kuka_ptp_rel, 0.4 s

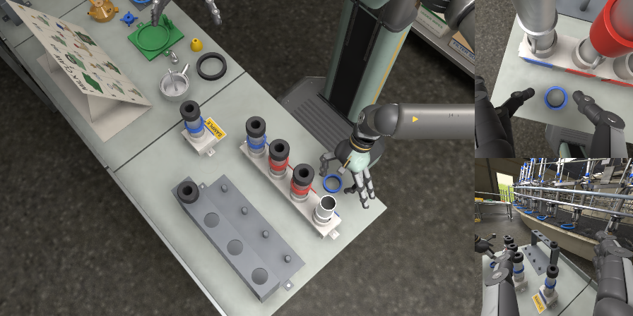R joints 5 29 22 137 -67 -2 144, 500 -150 398, 62 78 -7, 77 -60 21, 126, tips 0 -75 145, 23 74 147, 0 74 147, -23 74 147. L joints 88 74 -124 133 -45 -46 -128, 416 330 72, 44 7 -90, 17 -99 1, 62, tips 0 41 145, 23 -103 129, 0 -39 146, -23 -101 130. Torso joints 830. Base. Camera 833 502 1256, -20 -32 -93, -76 65 -6

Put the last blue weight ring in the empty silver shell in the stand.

R: PTP_REL {A1 -0.08, A2 -0.04, A3 0.01, A4 -0.01, A5 0.01, A6 0.01, A7 -0.10}
L: PTP_REL {A1 -4.51, A2 -3.17, A3 -0.31, A4 -0.26, A5 1.75, A6 -4.30, A7 3.65}
L: GRIP(62.5)
